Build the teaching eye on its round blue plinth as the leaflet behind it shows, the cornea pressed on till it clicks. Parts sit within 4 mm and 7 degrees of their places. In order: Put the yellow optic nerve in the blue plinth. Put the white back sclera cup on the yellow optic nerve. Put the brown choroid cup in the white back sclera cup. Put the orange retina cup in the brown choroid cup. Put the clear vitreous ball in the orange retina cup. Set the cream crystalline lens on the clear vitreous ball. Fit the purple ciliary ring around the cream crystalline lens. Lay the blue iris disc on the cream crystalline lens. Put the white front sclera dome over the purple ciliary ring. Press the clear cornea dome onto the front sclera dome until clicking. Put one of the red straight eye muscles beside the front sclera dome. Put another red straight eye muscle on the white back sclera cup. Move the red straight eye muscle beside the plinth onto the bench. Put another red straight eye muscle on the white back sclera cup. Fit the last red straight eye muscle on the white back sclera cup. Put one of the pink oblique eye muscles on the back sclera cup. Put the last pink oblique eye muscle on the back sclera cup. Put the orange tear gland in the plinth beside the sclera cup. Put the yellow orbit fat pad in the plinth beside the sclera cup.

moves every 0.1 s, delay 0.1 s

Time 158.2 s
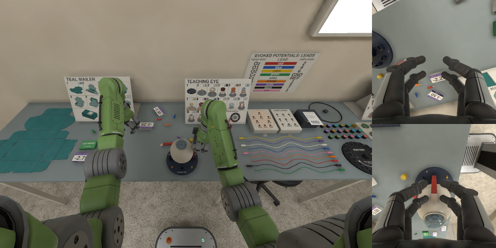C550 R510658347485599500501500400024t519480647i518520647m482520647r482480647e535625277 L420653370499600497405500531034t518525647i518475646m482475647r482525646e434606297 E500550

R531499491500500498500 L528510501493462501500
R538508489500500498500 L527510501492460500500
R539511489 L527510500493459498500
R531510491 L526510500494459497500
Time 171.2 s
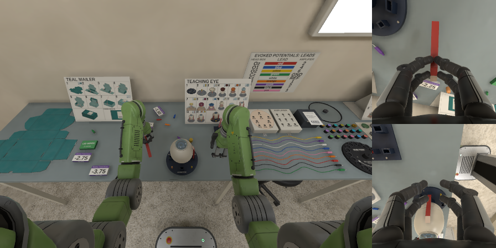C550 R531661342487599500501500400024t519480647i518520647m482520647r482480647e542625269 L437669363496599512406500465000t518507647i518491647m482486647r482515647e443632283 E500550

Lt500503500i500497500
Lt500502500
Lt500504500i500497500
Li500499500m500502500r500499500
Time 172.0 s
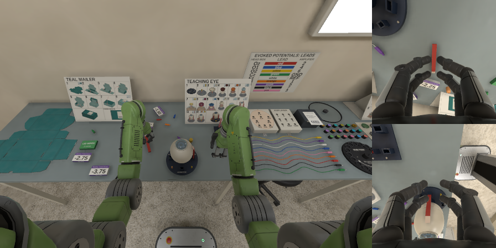C550 R531661342487599500501501400024t519480647i518520647m482520647r482480647e542625269 L437669363496599512406500465009t518512647i518487647m482487647r482513647e443632283 E500550

Lm500501500
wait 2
R504498504
R509496511e502490512 Le500501501
R515493520e504482519 Le500502501
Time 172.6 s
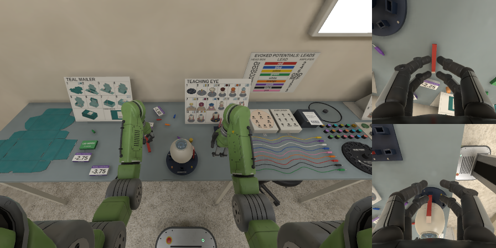C550 R533660344487599500501500400024t519480647i518520647m482520647r482480647e542623271 L437669363496599512406500465009t518512647i518487647m482487647r482512647e443632283 E500550

R520491528
R525490534500500499500
R528489538
R529487539
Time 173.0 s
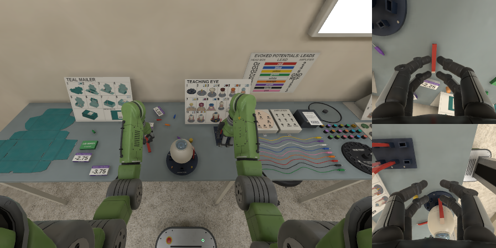C550 R541657356488599499501499400024t519480647i518520647m482520647r482480647e545618281 L437669363496599512406500465009t518512647i518487647m482487647r482512647e443633283 E500550

R529487539
R529488539
R529489539
R528492538
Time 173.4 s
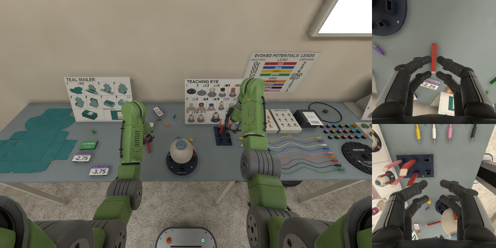C550 R555652376488599498501499400024t519480647i518520647m482520647r482480647e552606302 L437669363496599512406500465009t518512647i518487647m482487647r482512647e443633283 E500550

R527496536
R521502528
R514508519
R507511510
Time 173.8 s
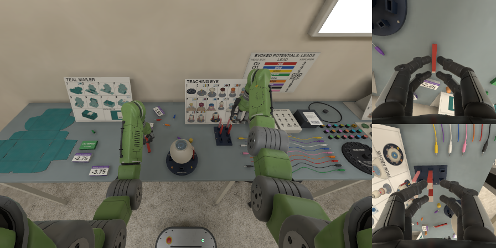C550 R564653388488599498501499400024t519480647i518520647m482520647r482480647e556598312 L437669363496599512406500465009t518512647i518487647m482487647r482512647e442633282 E500550

R502509503
R500506499
R500503498
hold
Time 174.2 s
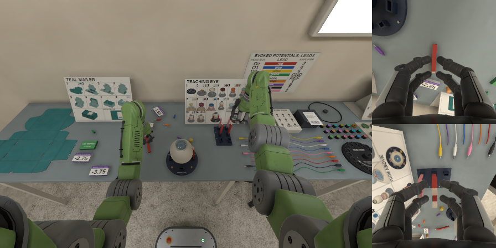C550 R566657390488599500501500400024t519480647i518520647m482520647r482480647e558598314 L437669363496599512406500465009t518512647i518487647m482487647r482512647e443633283 E500550

hold
hold
R499507498
R499516497
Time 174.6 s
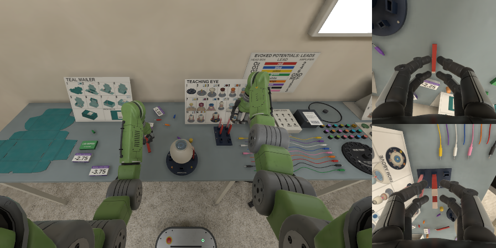C550 R566658390488599500501500400024t519480647i518520647m482520647r482480647e558599314 L437669363496599512406500465009t518512647i518487647m482487647r482512647e443633283 E500550

R499521497
R500521498
R500514499
R500505499
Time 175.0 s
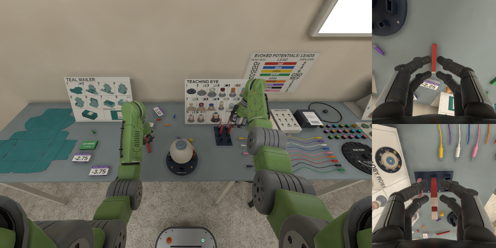C550 R566666390488599499501499400024t519480647i518520647m482520647r482480647e558601314 L437669363496599512406500465009t518512647i518487647m482487647r482512647e443633283 E500550

hold
hold
hold
R499499498t500503500i500496500m500497500r500503500
Rt500506500i500494500m500495500r500505500
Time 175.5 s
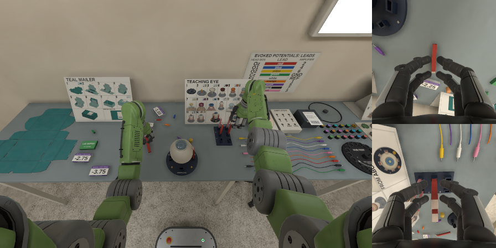C550 R566667390488599500501500400024t519480647i518520647m482520647r482480647e558602314 L437669363496599512406500465009t518512647i518487647m482487647r482512647e443633283 E500550

Rm500495500
R500499498t500506500i500494500m500495500r500505500
Rt500506500i500494500m500495500r500505500
Rt500506500i500494500m500499500r500501500
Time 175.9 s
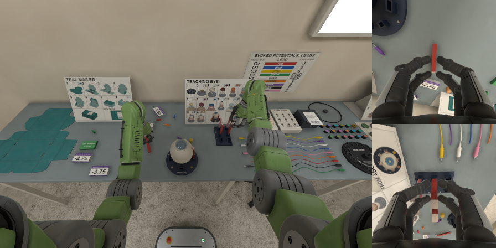C550 R566667390488599500501500400010t519487647i518513647m482515647r482485647e558602314 L437669363496599512406500465009t518512647i518487647m482487647r482512647e443633283 E500550

Rt500506500i500494500
Rt500506499i500493499r500500499
Rt500502499i500496498m500493498r500506498
Rt500504497i500492495m500488496r500511496
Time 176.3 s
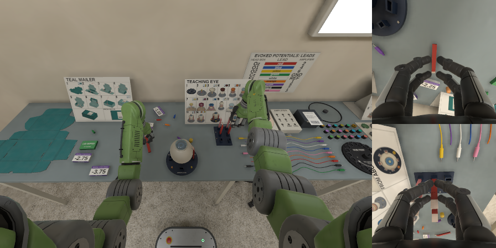C550 R566667390488599500501500400000t519494647i518507647m482515647r482485647e558602314 L437669363496599512406500465009t518512647i518487647m482487647r482512647e443633283 E500550

Rt500503498i500494496m500490497r500510497
Rt500501499i500497498m500494498r500507498
Rm500494498
Rt500501499
hold
R499495498 L496499498
R499487498 L488499496
R499476497 L476498494
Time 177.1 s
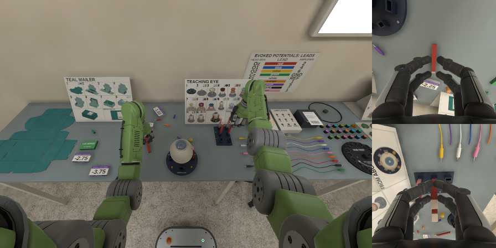C550 R565666390488599500501500400000t519493646i518506646m482514647r482486647e557602314 L436669363496599512406500465009t518512647i518487647m482487647r482512647e442633282 E500550

R497467495 L463497492
R491463487499504500500 L454497489
R481464476499511500500 L448497488
R471472471500521501500 L446497488
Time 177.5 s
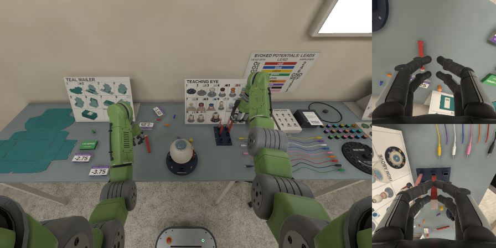C550 R563652387488599501496500400000t519493646i518506646m482514647r482486647e555602309 L419668359496599512406501465009t518512647i518487647m482487647r482512647e435633280 E500550

R465481473499530501500 L445497488
R461489479498535501500 L447498488
R458495485499537501500 L452498489
R456500489499537501500 L461498492
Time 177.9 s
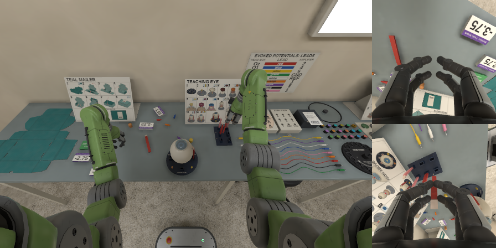C550 R548645377489599507453501412000t519493646i518506646m482514647r482486647e547610300 L396667355497599512406501465009t518512647i518487647m482487647r482512647e427631281 E500550

R454502491499537502500 L472498494
R454502492500537501500 L484498496
R454502491500537501500e476510495
R454502491500536501500e476505496 L500499498
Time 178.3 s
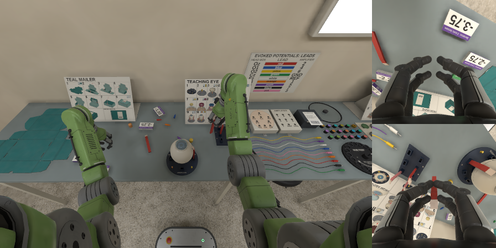C550 R531645374493599512416500445000t519493646i518506646m482514647r482486647e540616296 L386667353496599512406501465009t518512647i518487647m482487647r482512647e423630281 E500550

R454502492501536501500e476502497
R454503493501537501500
R454503494500537501500
R453502494500537501500
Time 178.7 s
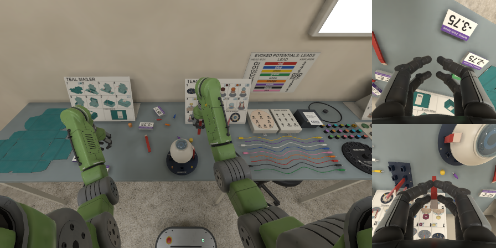C550 R508646371501599515400500504000t519493646i518506646m482514647r482486647e526617295 L386667353496599512406500465009t518512647i518487647m482487647r482512647e423630281 E500550

R454502493501537500500 L501499499
R455503492501536500500
R456503491501536500500
R458502488501537500500
